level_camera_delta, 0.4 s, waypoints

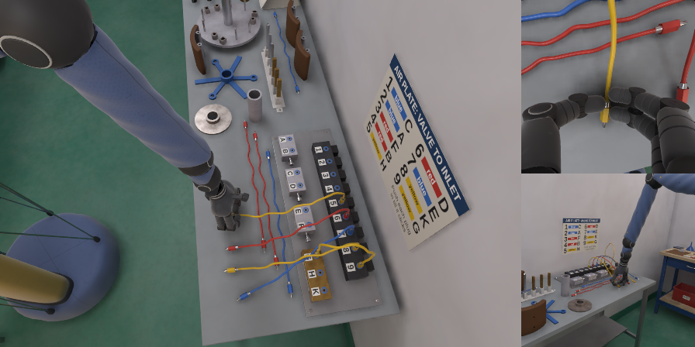R -99 1034 392, 21 98 -4, -19 0 -98, 3, tips 0 -15 158, 15 9 159, -15 12 160. Base. Camera 1041, -1 88 47, 100 1 0

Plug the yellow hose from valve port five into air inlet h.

R500489500500500500497t500503499i500499499m500497498 B500500500
